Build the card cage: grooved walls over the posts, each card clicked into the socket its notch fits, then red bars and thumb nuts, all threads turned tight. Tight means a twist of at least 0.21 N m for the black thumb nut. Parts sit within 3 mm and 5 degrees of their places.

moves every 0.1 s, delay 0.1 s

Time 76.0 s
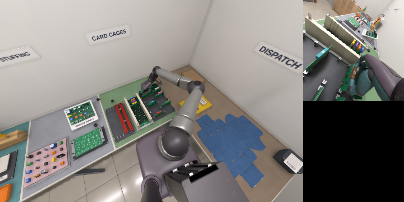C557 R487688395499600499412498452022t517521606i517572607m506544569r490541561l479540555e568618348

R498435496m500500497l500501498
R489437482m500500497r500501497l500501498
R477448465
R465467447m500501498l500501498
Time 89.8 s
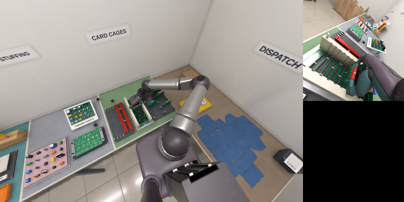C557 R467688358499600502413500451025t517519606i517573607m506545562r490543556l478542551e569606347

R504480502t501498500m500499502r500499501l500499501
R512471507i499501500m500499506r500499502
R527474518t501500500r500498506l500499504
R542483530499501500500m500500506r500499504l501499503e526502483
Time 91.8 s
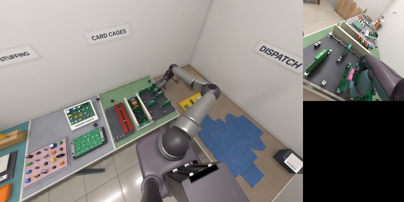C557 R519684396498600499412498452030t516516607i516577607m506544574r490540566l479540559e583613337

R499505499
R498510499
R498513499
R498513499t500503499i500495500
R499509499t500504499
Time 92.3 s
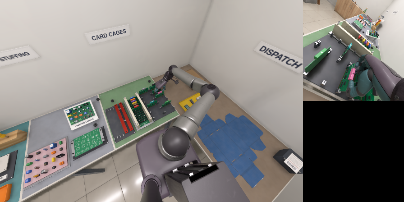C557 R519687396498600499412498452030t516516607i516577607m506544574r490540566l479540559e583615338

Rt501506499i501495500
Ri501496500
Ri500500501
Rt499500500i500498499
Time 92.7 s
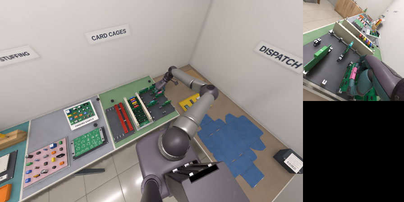C557 R519689396498600499412498452023t517520606i517573607m506544574r490540566l479540559e583616338

Rt499503499i500495498m500500497r500501498l500500498
Rt500505499i501493498r500500497
R500498499m500500497r500500497l501500497
R500486499t501507499i501492498m500500497r500500497
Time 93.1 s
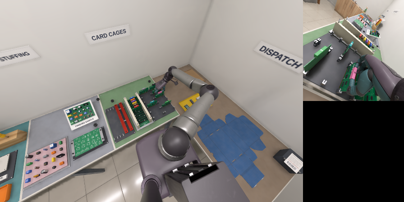C557 R519689396498600499412498452022t516521606i517572607m506544572r490540564l479540558e583616338

R500470499m500500497r500500497l501501498
R500450499m500500497r500500497l500500498e503476497
R498437496m500500497r500500497l500500498e503469496
R486437486e503468495
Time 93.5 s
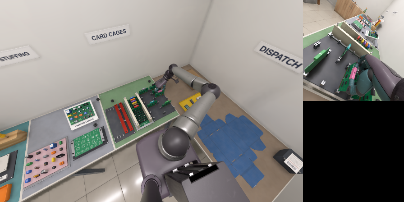C557 R519682396498600499412498452022t517521607i517571607m506544568r490540561l479540555e583612337

R471447474m500500497r500501497l500501498e503468493
R455465461e502476494
R444482451m500500497l500501498e500481496
R438493445e497487500
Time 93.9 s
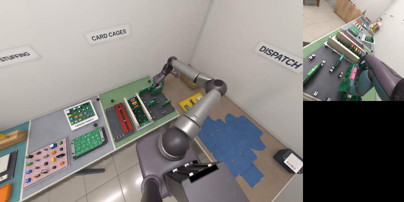C557 R509663388498600500412498452022t517521607i517571607m506544565r490541557l479541552e585600335

R436498443m500501498r499501499l500501499e493489504
R435499442e488489508
R436500443e482488512
R439500446r500502499e479487514
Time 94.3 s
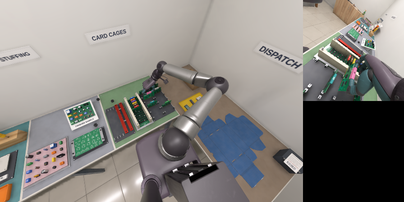C557 R491663372499600499412499452022t517521607i517571607m506545563r490541556l478542551e583597336

R445501451e475489516
R459507463e480495514
R474515475
R487521487
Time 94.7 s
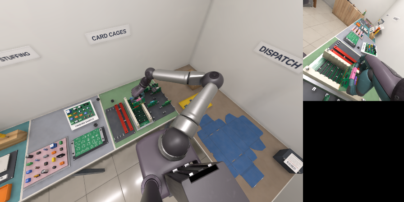C557 R473663357499600499412499452022t517521607i517571607m506545562r490543556l478542551e576593341

R495522494
R499516498
R500509499500500500500
hold
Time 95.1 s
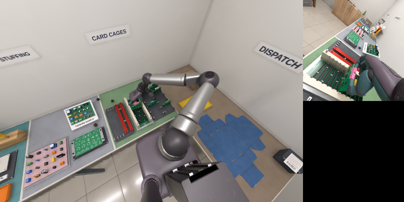C557 R470670353498600499412498452022t517521607i517571607m506545562r490543556l478542551e574595343

hold
hold
hold
R501502498502499500500
R501504498504499499500
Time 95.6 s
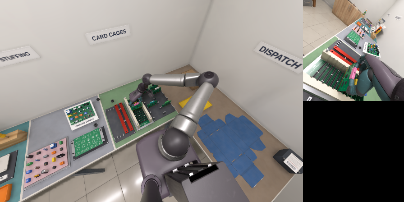C557 R470671354498600499412498452022t517521607i517571607m506545562r490543556l478542551e573596343

R501507498
R500508499
R500509499
R500509499
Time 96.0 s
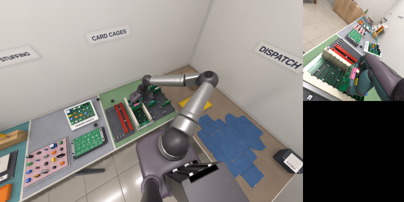C557 R470673353499600502413500451022t517521607i517571607m506545562r490543556l478542551e573595343

hold
hold
hold
hold
R500512499
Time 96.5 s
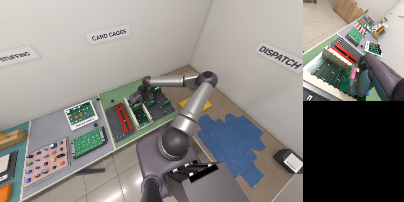C557 R470676353499600503413501451022t517521607i517571607m506545562r490543556l478542551e573596344

R500523499
R500531499e497521506
R500531499e496520506
R500526499
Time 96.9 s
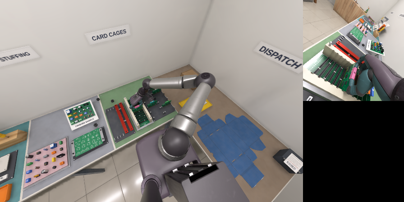C557 R470682353499600502413500451022t517521607i517571607m506545562r490543556l478542551e572599345

R501521499500500500500
R501516499
R501513499
R500505499
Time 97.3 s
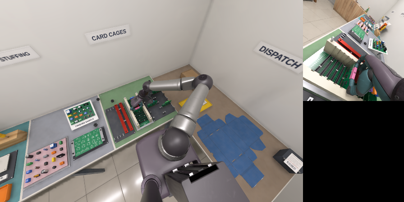C557 R470688354499600502413500452022t517521606i517572607m506545562r490543556l478542551e571603346

R500498498
R500497498
hold
hold
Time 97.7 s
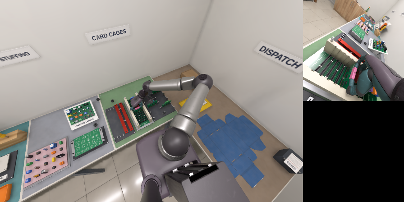C557 R470688354499600502413501451022t517521607i517571607m506545562r490543556l478542551e571603346

hold
R500498499
Rt500505498i501494498
R500500499t500502499i500498499
Rt500499500i500501500
R500501499t500497500i500503500
R500500499t498495501i500505500
R500497499t498495501i499506500m500499505r500498504l501498502
R501491500t498495500i499506500m500498507r500499504l500499503
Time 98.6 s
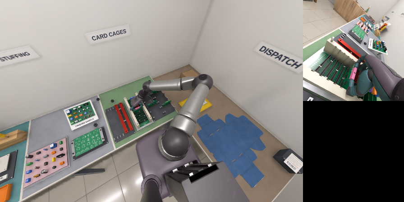C557 R470688353499600502413500451026t516518607i517574607m506545562r490543556l478542551e571603346

R506480501t500498500i499502500m500499508r500498507l501498506
R515471503t501501499m500500506r500500504
R534474507499500500500i500499500m500500504r500500503l500500503e528494479
R552483512m500500503r500500502l500500502e540501470
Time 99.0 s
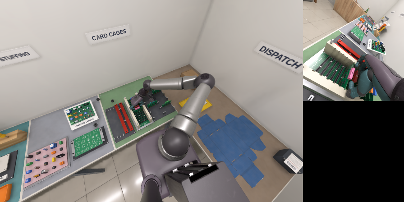C557 R471683354499600502413500451031t515515607i516579607m506543571r490541562l479540557e573600344

R565492516r500500502l500500502e544507465
R570497518499500500500
R572498518499500500500r500499501
R572498517r500499501
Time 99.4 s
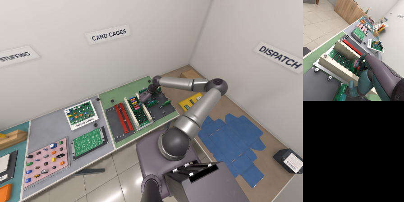C557 R490679359499600502413500451030t516516607i516578607m506543574r490541565l479540559e586601334

R572498517499500500500e529506465
R571499517r500500501e525508468
R570501518499500500500
R567504516499500500500
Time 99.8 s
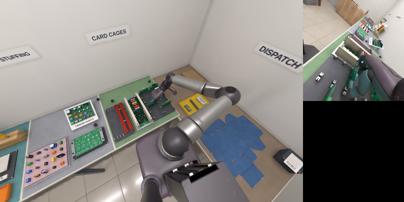C557 R513678365498600501413499452030t516516607i516578607m506543574r490540566l479540559e596603322

R552512512
R534520507
R516518503
hold
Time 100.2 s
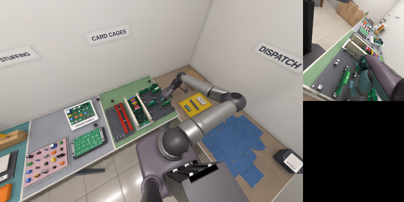C557 R532683370498600499413498452030t516516607i516578607m506543574r490540566l479540559e600607316

R502504500
R500501499
hold
hold
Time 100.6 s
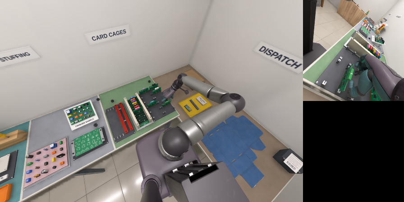C557 R533685370498600500413498452030t516516607i516578607m506543574r490540566l479540559e601607316

R499504499
R499509499
R499513498
R499513498t501505499i501495500e500511501
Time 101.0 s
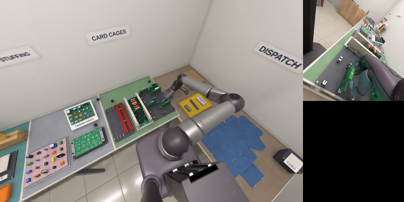C557 R533687370498600500413498452030t516516607i516578607m506543574r490540566l479540559e600607316

R500509498
Rt501505500i501495500
R500501499t500503500i500495500
Rt500498500i499500500
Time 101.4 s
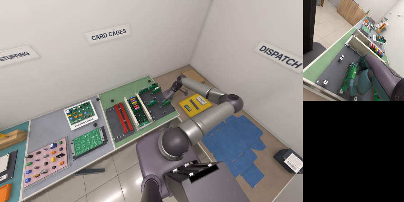C557 R533689370498600500413498452023t517521606i517573608m506543574r490540566l479540559e601609317

Rt500501500i500498499m500500499r500500499
Rt500504499i501495498m500500497r500500497l500500498
Rt500506499i501493498
R499498499m500500497r500500497l501500497
R499486499t501507499i501493498m500500497r500500497
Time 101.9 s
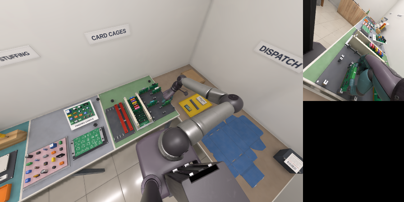C557 R533689370498600500413498452022t516521606i517572607m506544571r490540563l478540557e601609317

R499470499m500500497r500500497l501501498
R500450499i501493498m500500497r500500497l500500498
R497438497m500500497r500500497l500500498e501468491
R483438493e499468493
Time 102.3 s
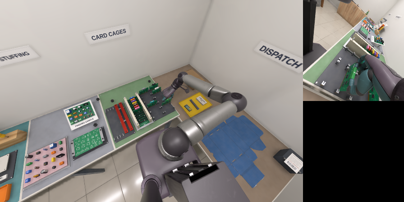C557 R533679370498600500413498452021t517521607i517572607m506544568r490540560l479540555e601605316

R465447487t500507498m500500497r500501497l500501498e494472501
R445465480499500500500e489477510
R431482475e484485520
R423493472m500501498r499501499l500501498e480488526
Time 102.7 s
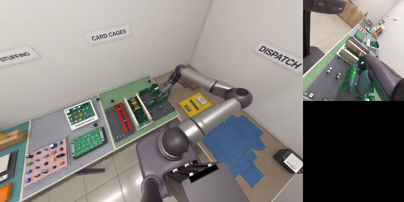C557 R522663366498600500412498452021t517521607i517572607m506544564r490541557l479541552e599596315

R420498471e476490531
R420499470e470490535
R421500471r500502499e464490538
R424500472e461491538
